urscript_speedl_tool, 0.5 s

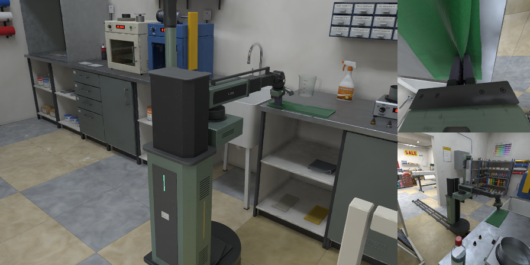R 519 581 2046, 15 97 18, -62 24 -75, 4. Base. Camera 1485, 0 36 93, 100 -1 0

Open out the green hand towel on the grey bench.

speedl(in_tool([0.000, -0.020, -0.040, 0.60, 0.01, 0.00]), a=5)
rq_move(240)
set_base([0.000, 0.000, 0.000])
